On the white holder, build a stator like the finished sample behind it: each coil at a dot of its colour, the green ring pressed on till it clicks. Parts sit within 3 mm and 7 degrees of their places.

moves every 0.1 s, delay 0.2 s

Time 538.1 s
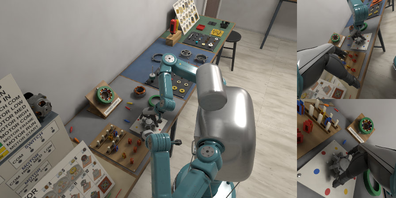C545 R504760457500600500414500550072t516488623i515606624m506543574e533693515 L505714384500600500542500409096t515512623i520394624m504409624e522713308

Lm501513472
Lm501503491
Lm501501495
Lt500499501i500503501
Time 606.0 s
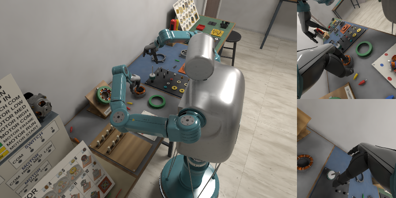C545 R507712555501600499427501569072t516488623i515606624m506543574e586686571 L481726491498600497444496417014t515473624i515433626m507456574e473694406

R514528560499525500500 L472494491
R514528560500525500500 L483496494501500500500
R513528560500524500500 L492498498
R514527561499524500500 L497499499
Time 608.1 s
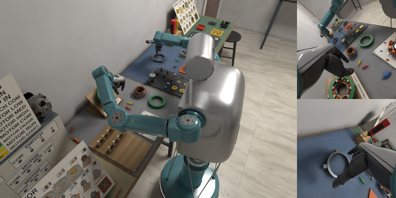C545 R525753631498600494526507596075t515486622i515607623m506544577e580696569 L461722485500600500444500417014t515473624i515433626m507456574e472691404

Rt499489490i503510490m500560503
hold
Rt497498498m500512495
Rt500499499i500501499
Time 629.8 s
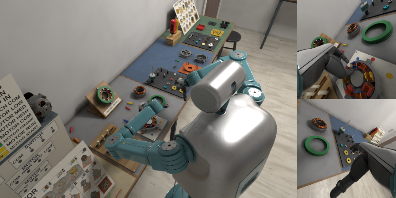C545 R554737498500600500475500597096t515468611i521625612m504625612e628679501 L498755465498600503560504420015t515475624i515434625m507456567e468715386

L495483497500499500500t501498500m500500502e494489500
L485481489500497500500t500497500m500500502e489489491
L473483481500495500500t500498500e484490479
L459489471499493499500m500500502e480490464
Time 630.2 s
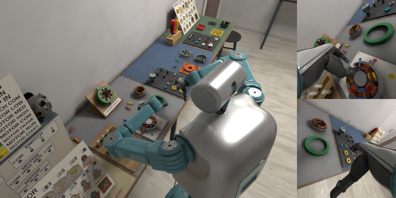C545 R554737498500600500475500597096t515468611i521625612m504625612e628679501 L496751464498600503561504421015t515474624i515433625m506456572e467713386

L449496464499492499500e479490452
L444500460499491499500e481489446
L443501460499491500500e486486446
L444500460499491500500e490484448
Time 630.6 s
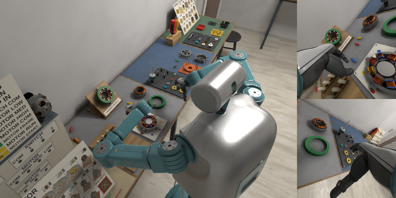C545 R554737498500600500475500597096t515468611i521625612m504625612e628679501 L478747451498600502569503428013t515473624i515433625m506456574e459708372

L444500460499491499500e494483450
L445500462499491499500e498483454
L447500464499491500500e501484460
L456500468499492500500e502485469
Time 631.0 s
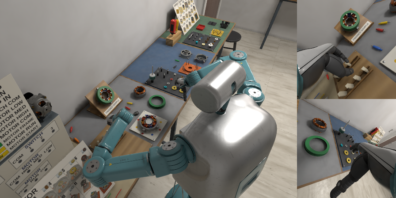C545 R554737498500600500475500597096t515468611i521625612m504625612e628679501 L453747434499600501578501438013t515473624i515433625m506456574e454702349

L465500475500494500500
L476500483500496500500
L485500489500497500500
hold
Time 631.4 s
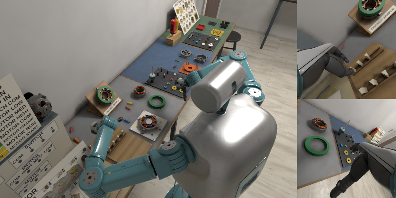C545 R554737498500600500475500597096t515468611i521625612m504625612e628679501 L436747421499600500584501446013t515473624i515433625m506456574e454696335

L498500499
hold
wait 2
L500505501
L501511501499500499500
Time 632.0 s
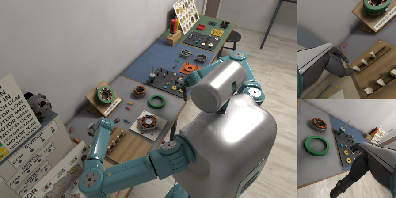C545 R554737498500600500475500597096t515468611i521625612m504625612e628679501 L433747419499600500585501448013t515473624i515433625m506456574e455695333

L501517501
L500519501t500497500i500502500
L500515500t500495500i500504500
L500509500
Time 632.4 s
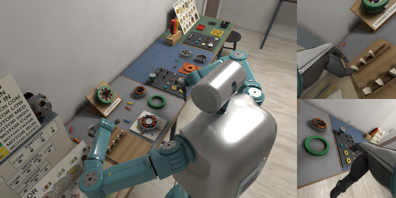C545 R554737498500600500475500597096t515468611i521625612m504625612e628679501 L433751420500600499585499448013t515473624i515433625m506456574e455696333

L500505500t500496500i500504500
Lt500496500i500504500
Lt500496500i500504500
Lt500496500i500504500
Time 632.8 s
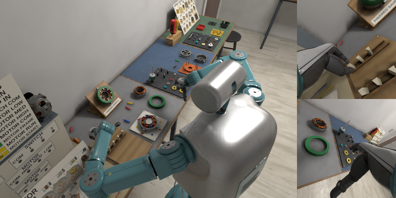C545 R554737498500600500475500597096t515468611i521625612m504625612e628679501 L433756420500600499585499448007t515468624i515437625m506456574e455698334

Lt500496500i501504500
Lt500499500i500501500
Lt500495498i501505498m500500499
Lt500491497i501509497m500500497
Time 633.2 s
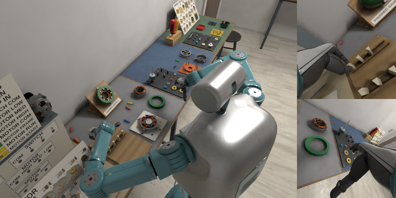C545 R554737498500600500475500597096t515468611i521625612m504625612e628679501 L433756420500600500585499448001t515465625i516441626m506456574e455698334

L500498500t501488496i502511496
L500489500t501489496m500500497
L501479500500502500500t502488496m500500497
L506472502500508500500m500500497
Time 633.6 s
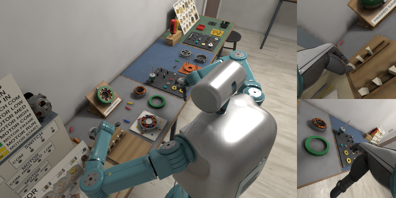C545 R554737498500600500475500597096t515468611i521625612m504625612e628679501 L433756420500600499585499448000t515464624i516442625m506456572e455698334

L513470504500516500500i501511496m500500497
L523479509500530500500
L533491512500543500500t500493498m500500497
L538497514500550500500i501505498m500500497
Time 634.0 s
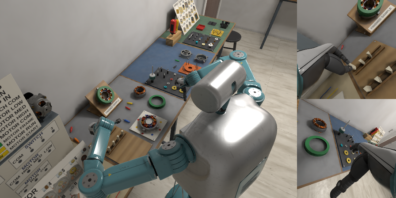C545 R554737498500600500475500597096t515468611i521625612m504625612e628679501 L436745421500600500578500438000t516460623i517446624m506456568e455694332

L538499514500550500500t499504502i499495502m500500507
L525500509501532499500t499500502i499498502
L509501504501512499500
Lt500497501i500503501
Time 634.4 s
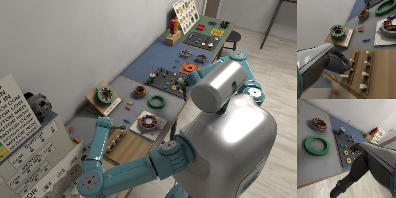C545 R554737498500600500475500597096t515468611i521625612m504625612e628679501 L451742426499600499522499403000t516459623i517446624m507456567e455692330

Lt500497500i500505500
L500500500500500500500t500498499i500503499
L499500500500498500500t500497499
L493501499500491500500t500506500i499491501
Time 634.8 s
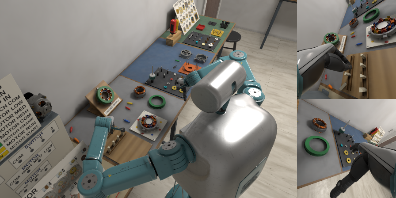C545 R554737498500600500475500597096t515468611i521625612m504625612e628679501 L453742427499600500512500401000t515458625i516445626m506456574e455693331

L486503498500481500500t500519500i498479500
L476504497500467500500t501525499i499474500
L469505496500456500500t500522499i499477499
L465506496500451500500i500488498
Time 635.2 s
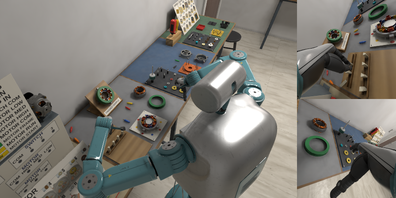C545 R554737498500600500475500597096t515468611i521625612m504625612e628679501 L450743427500600500525500403001t515464625i515441627m506456574e455693330

L464507497500450500500i500496499
L464507497500450501500t500502500
L466508496500452501500e498513533
L471510496500458501500e499511532
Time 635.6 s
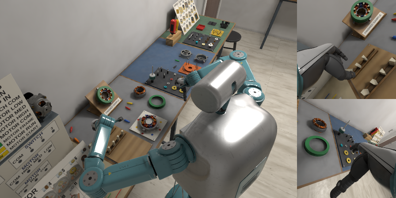C545 R554737498500600500475500597096t515468611i521625612m504625612e628679501 L436746425501600500581499441032t515485624i515420625m506456574e454697337

L478513497500468501500
L488515499499482500500
L496514500499493500500
hold
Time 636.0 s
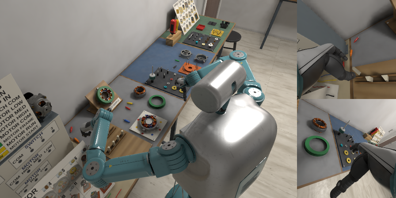C545 R554737498500600500475500597096t515468611i521625612m504625612e628679501 L424750423500600501600500497033t515486624i515420625m506456574e454702349

L500502500
L500500500
hold
hold
L500503499500495500500
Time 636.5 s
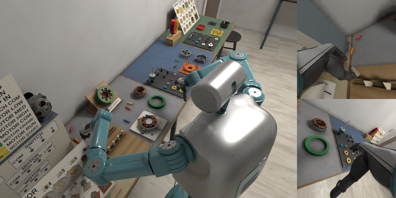C545 R554737498500600500475500597096t515468611i521625612m504625612e628679501 L423753423500600500600500503033t515486624i515420625m506456574e455704351

L500507497500489500500
L500511496500485500500
L501513496500484500500
L501513497500488500500
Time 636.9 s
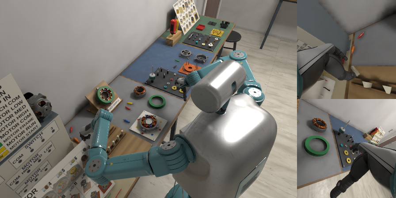C545 R554737498500600500475500597096t515468611i521625612m504625612e628679501 L423755423500600500599500514033t515486624i515420625m506456574e455705352

L500512499500493500500
L500510499
L500508500
L500505500
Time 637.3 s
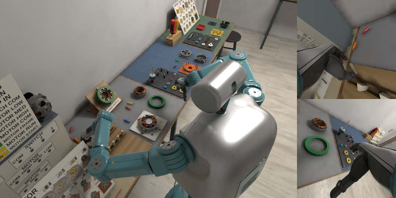C545 R554737498500600500475500597096t515468611i521625612m504625612e628679501 L423761422500600500596500529033t515486624i515420625m506456574e456709356

hold
L498500499
L495500498
L494500498
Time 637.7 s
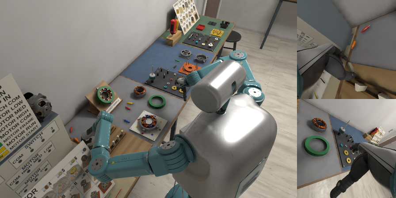C545 R554737498500600500475500597096t515468611i521625612m504625612e628679501 L423762422500600500596500529033t515486624i515420625m506456574e457710356

L495500499
L497499499
hold
L502500501
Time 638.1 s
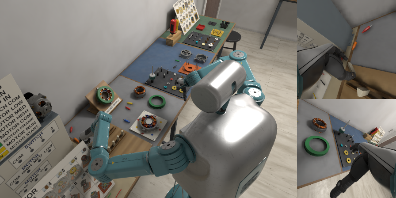C545 R554737498500600500475500597096t515468611i521625612m504625612e628679501 L420762421500600500596500529033t515486624i515420625m506456574e457709356

L505501502
hold
hold
hold
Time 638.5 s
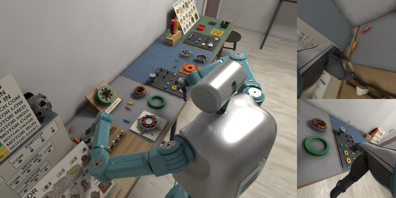C545 R554737498500600500475500597096t515468611i521625612m504625612e628679501 L422762421500600500596500529033t515486624i515420625m506456574e457709356

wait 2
L500503499500499500500t500494500i500505500
L500506499500498500500t500490500i500510500
L501505500t500496500i500504500
L500502500t500501500
Lt501497499i501504499
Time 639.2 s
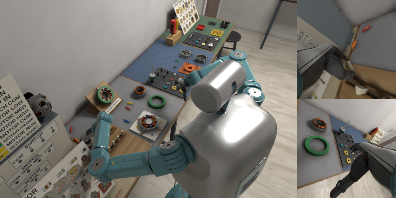C545 R554737498500600500475500597096t515468611i521625612m504625612e628679501 L422764421500600500595500530027t515482624i515425625m506456574e457710356

L500501500t501493499i501508499m500500497
Lt501490499i501509499
Lm500500497
Lt501490499i501509499m500500497
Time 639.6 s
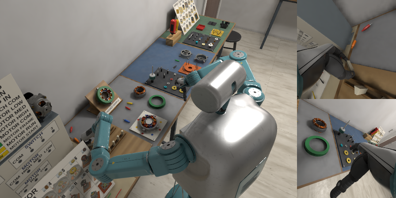C545 R554737498500600500475500597096t515468611i521625612m504625612e628679501 L422764421500600500595500530026t515481624i515426625m506456574e457710356

Lm500500497
L500499500m500500497
L500492500
L500483500m500500497e496491499
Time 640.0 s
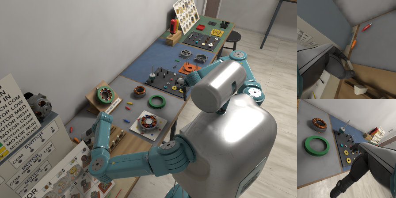C545 R554737498500600500475500597096t515468611i521625612m504625612e628679501 L422764421500600500595500530025t515481624i516426625m507456569e457710356

L500475500e495487499
L501471500500501500500
L507472502500508500500m500500497
L514477505500517500500
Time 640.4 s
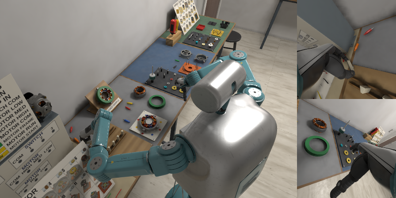C545 R554736498500600500475500597096t515468611i521625612m504625612e628679501 L422754421500600500595500530025t515480624i516426626m507456566e455706355

L524486509500528500500
L531495511500536500500
L535500511499540500500
L535500512500541500500
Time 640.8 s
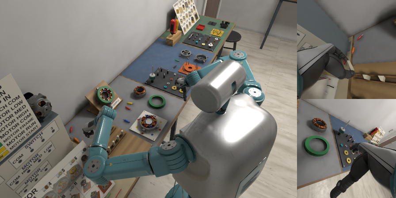C545 R554737498500600500475500597096t515468611i521625612m504625612e628679501 L429748424500600500600500500025t515480624i516426626m507456563e454703351

L535501512500541499500e500492480
L535501512500541499500e499489483
L535500512500541499500
L535500512500541499500
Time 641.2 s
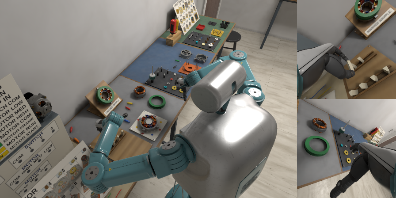C545 R554737498500600500475500597096t515468611i521625612m504625612e628679501 L444748429500600499582500443025t515480624i516426626m507456563e454701342

L535500512501541499500
L535500513501542499500
L534500513500542499500
L534500513500541499500
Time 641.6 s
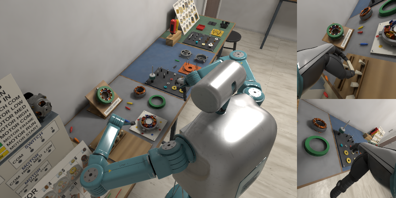C545 R554737498500600500475500597096t515468611i521625612m504625612e628679501 L460748433500600500535500406025t515480624i516426626m507456563e454698339

L534501513501540499500
L532502512501537500500
L525506509500530500500
L518512506500522500500
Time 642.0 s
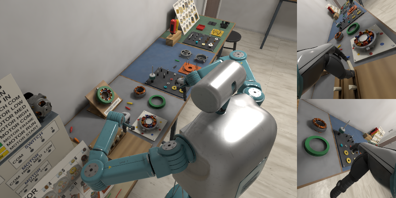C545 R554737498500600500475500597096t515468611i521625612m504625612e628679501 L474748439500600500476500403025t515480624i516426626m507456563e454699344

L510518504500513499500
L504521501
L501523500500501500500
L500522500
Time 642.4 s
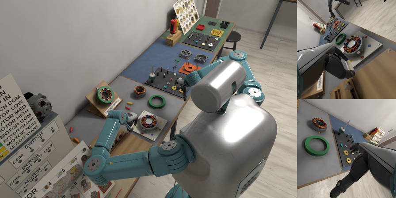C545 R554737498500600500475500597096t515468611i521625612m504625612e628679501 L481754441500600500450500413025t515480624i516426626m507456563e454703351

L500519500e501504501
L500514500t500493499i500507499m500499500
L500508500t500498500i500502500m500499500
Lt500501500i500499500m500501500
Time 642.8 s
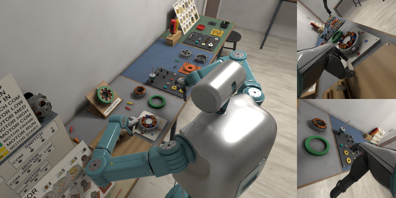C545 R554737498500600500475500597096t515468611i521625612m504625612e628679501 L481763441500600500450500414025t515480624i516426626m507456563e455706352

Lt500501500i500498500m500501500
Lt500501500i500498500
Lt500502500i500497500
Lt500505500i500493500m500500502
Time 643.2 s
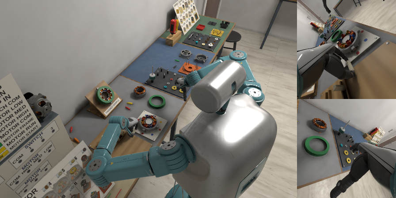C545 R554737498500600500475500597096t515468611i521625612m504625612e628679501 L481764441500600500450500413027t515483625i515425625m507456563e455706352

Lt500507500i500490500m500500506
Lt500505500i500490500
Li500493500m500500506
Li500496500m500500506
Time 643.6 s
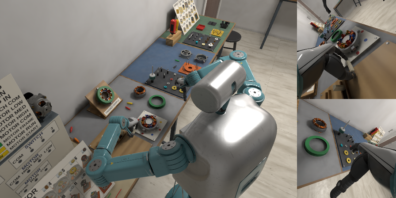C545 R554737498500600500475500597096t515468611i521625612m504625612e628679501 L481764441500600500450500413035t515488625i515419625m507456567e455707352

hold
Li500499500
hold
Lt500499500i500501500
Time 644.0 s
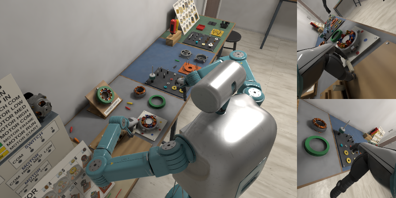C545 R554737498500600500475500597096t515468611i521625612m504625612e628679501 L481764441500600500450500413039t515489625i515414625m507456574e455707351

L500499500
L500492500i500502500
L500483500i500502500
L499473500i500502500
L499469500
L500474500i500501500
